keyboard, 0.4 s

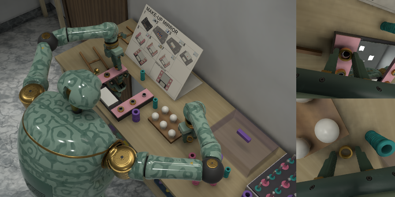R 194 1421 867, 0 100 -1, 92 0 39, 43. L -154 1380 1276, 15 97 -20, 60 -25 -76, 31. Base. Camera 1438, 0 79 61, 100 0 0

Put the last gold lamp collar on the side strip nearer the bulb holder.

R> f2 x21 L> d3 f3 s4 x9
